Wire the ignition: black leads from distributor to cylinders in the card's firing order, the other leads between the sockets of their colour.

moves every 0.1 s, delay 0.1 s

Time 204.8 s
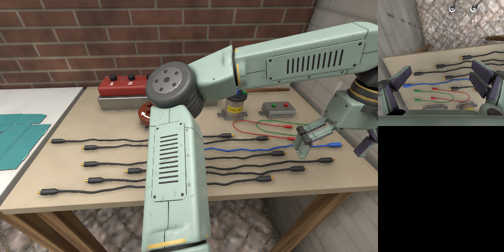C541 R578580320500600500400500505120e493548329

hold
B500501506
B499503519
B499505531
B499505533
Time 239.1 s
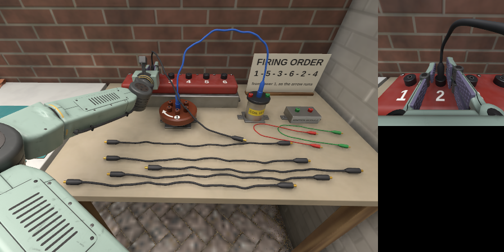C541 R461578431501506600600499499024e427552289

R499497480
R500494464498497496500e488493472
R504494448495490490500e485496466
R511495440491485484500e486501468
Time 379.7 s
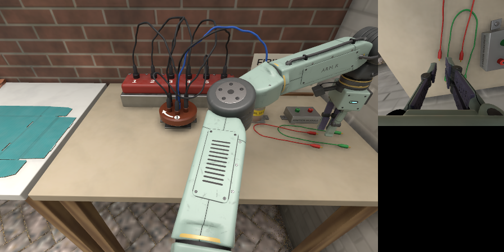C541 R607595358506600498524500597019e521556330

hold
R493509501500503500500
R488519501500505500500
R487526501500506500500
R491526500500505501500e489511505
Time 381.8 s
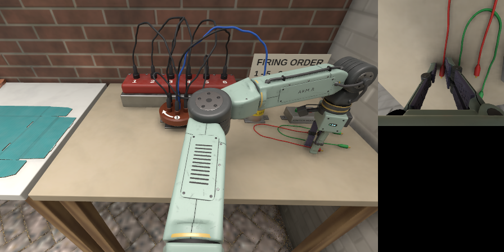C541 R601611354506600499533499595018e511564333

hold
hold
hold
hold
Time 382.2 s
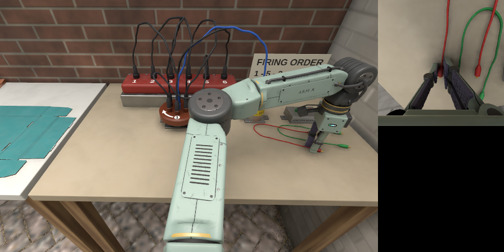C541 R601611354505600498533500594011e511564333

hold
R496490500503502500500
R490478499507506502500e492483497
R476471495515514503500e476471495
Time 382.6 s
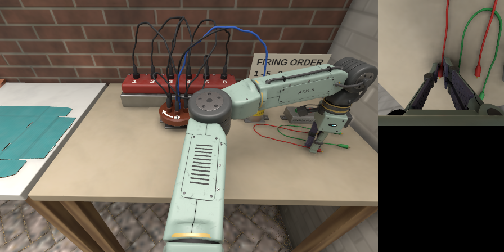C541 R601611354505600498533500594011e511563333

R463469490523520505500
R453472489527522505500
R448474491528523505500
R446476497528522505500e436492487
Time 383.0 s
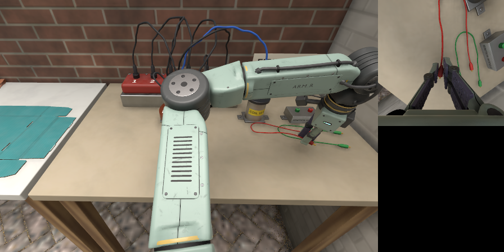C541 R589598351503597524553478582011e495551330

R445475503529521504500e433500483
R447474512529520504500e429501476
R450474519529520505500e428503468
R455475527530520506500e431512464
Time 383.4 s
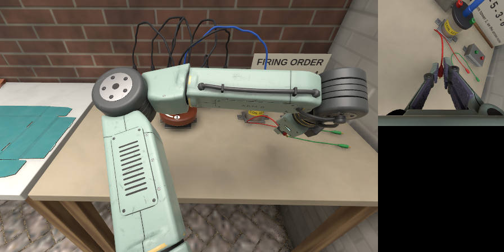C541 R564586352513576564578453540011e466548322

R460476533530519506500e435520461
R468477538530519507500e443526462
R476478542530520508500e455531466
R489483545529520510500e468529476
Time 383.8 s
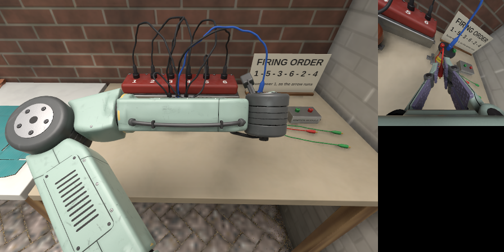C541 R547576365529545585588453494011e439556306

R498488546529520511500
R509495543528521513500
R517502538526521514500
R521509530518516511500
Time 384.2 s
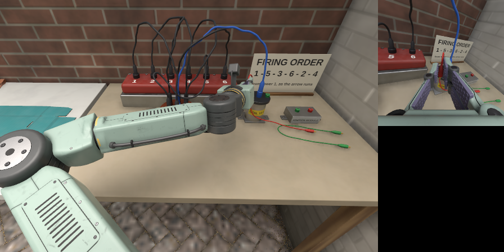C541 R545570383550516585586480454011e430567300

R520513524510510507500
R516511518504504504500
R511507512501501501500
R506504505
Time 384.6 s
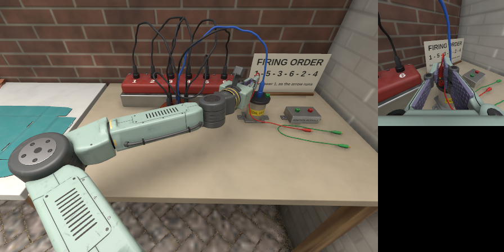C541 R553574394562507578578500438011e434572305

hold
R500500501
hold
R500501500
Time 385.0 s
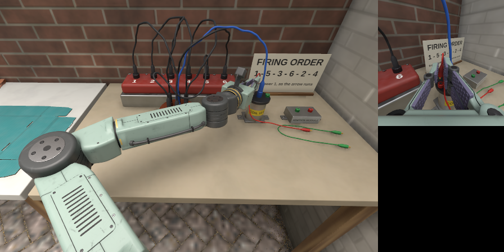C541 R554575395562507578578500438011e435573307

R500505500499500499500
R500509500498500498500
R500509501499500498500
R500509500
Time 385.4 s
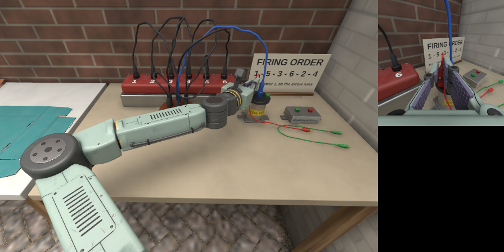C541 R554577395562507578578498438011e435575307

R500509500
R500510500
R500515501497500501500
R501520502495500503500
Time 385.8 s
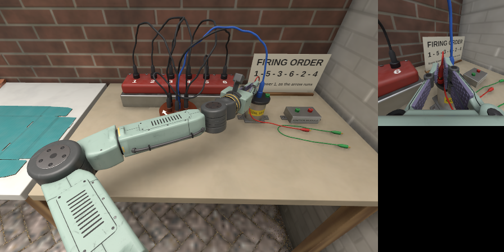C541 R554580395562505578578498438011e435580307

R501521501
R502518501
R502507500497500500500
R501499500499500499500
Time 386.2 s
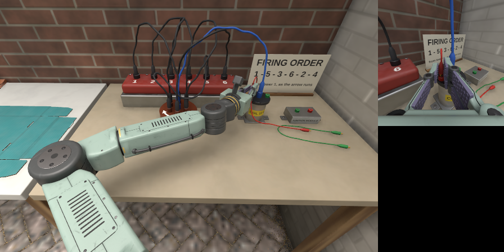C541 R554582396562507578579498438011e435580308

R501498499
R501497500
hold
hold
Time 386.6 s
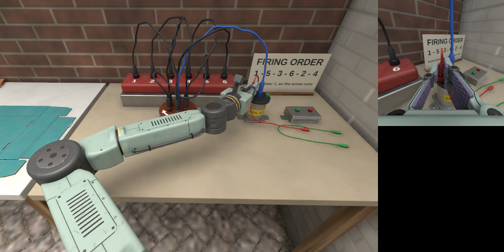C541 R554581395562507578579497438011e435579307

hold
R497491496499498502500
R492483489498496505500e495468492
R483485472493490512500e494447484
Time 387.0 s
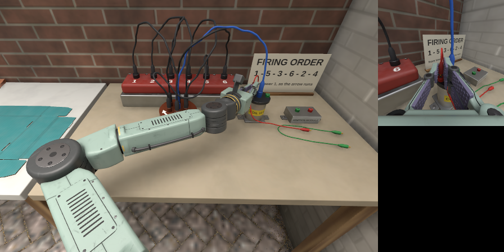C541 R554580395561508579579497439011e435577307

R476496457488485519500e498427476
R474507450484486525500e503428474
R476514452482489527500e506452483
R477519454479493527500e507474492
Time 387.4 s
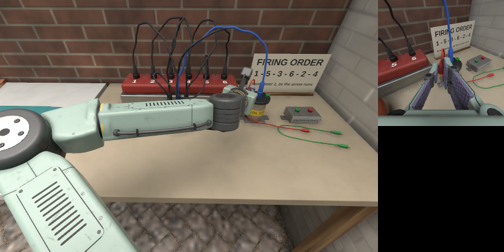C541 R545577380542533585588510453011e433552298

R477522453476497528500e507490502
R478524456473501526500e508507514
R480526460470503523500e512517524
R483529467467504519500e514514524
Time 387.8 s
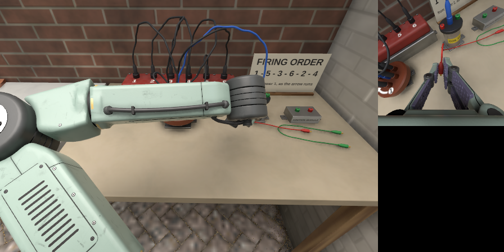C541 R535585360518570570583528451011e436547298

R486530474465504516500
R490529482464502512500
R494529489465501509500
R497525495471500506500e520511522
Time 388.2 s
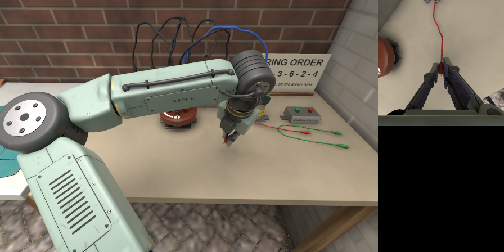C541 R529597349501596528574518435011e442551307

R499519498479500503500e515503513
R500516499489500501500e508501506
R500516500e502504503
R500514501
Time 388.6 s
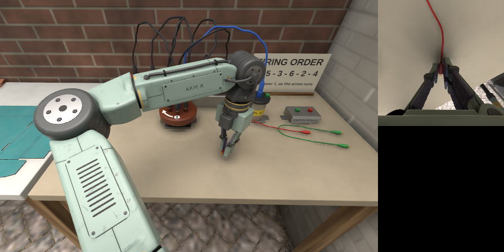C541 R528606347495600495573500432011e448554314

R500509501
R500505500
R500502500500500500510
R500500500500500500507
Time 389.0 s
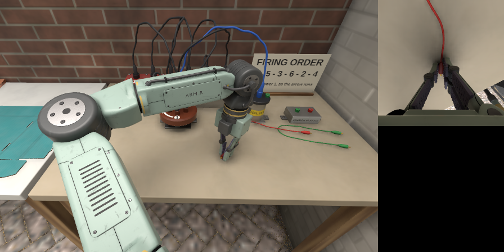C541 R528611347496600495573500432011e448556314

R500500500
hold
hold
hold
R500499500503502496500
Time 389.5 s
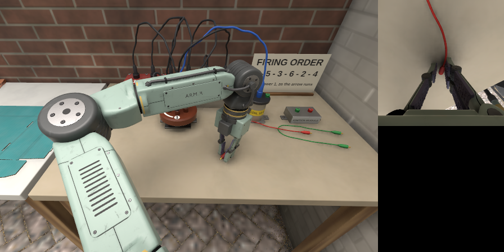C541 R528611347496600495573500432018e448556314

R501498500507505492500
R501497499511508488500
R501497499512509486500e472516479
R501498499511509486500
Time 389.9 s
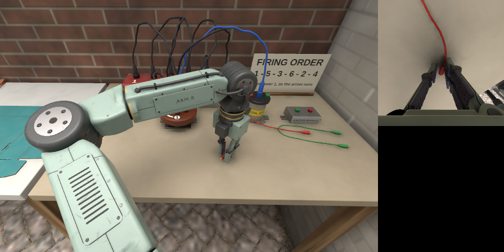C541 R528610347506600504568499427018e442560310

R501498500510508488500
R501500500508506491500
R500500499505503494500
R500501499
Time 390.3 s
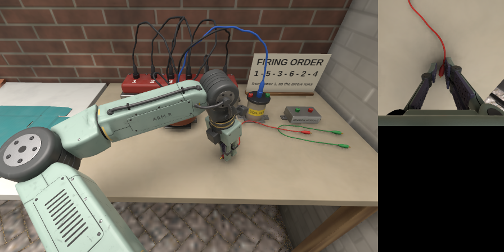C541 R529609347524596517559500420018e432568302

R500501500501501499482
hold
hold
hold
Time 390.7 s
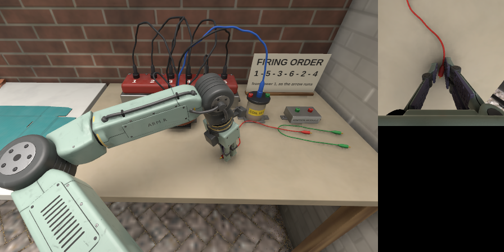C541 R529609347527594519558500419016e430570301

hold
hold
hold
hold
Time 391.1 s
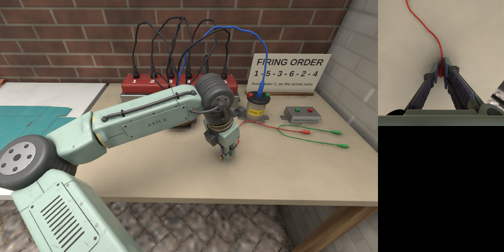C541 R529609347527594519558500419011e431570301

R500500500500500500510
R500500500500500500506
hold
hold
